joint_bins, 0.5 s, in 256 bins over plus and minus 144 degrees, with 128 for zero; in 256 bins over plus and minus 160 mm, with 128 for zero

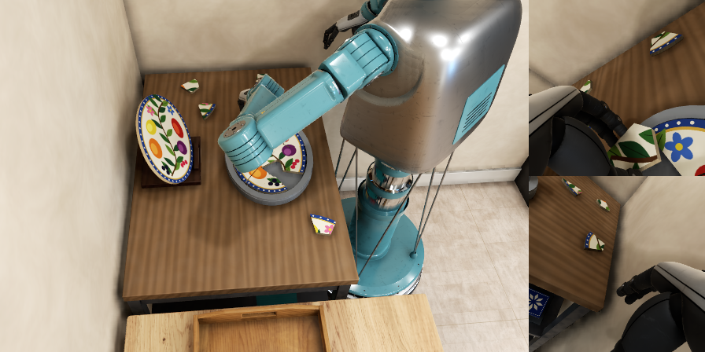R joints 10 39 -25 137 30 -80 16, 366 -165 118, 0 0 -100, 85 52 0, 96, tips 15 -12 123, 21 106 124, 4 106 125. L joints 33 70 -65 131 18 -54 62, 376 256 70, 1 0 -100, -97 23 -1, 37, tips 15 -19 124, 24 -72 126, 6 -70 126. Torso joints 335. Base. Camera -382 986 1107, 43 -45 -78, -71 -71 2

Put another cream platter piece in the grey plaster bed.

128 128 128 128 128 128 128 255 128 128 128 128 128 128 128 128 128 142 132 116 120 164 148 75 60 128 128 128 128 128 128 128 128 128 128 128 128 128
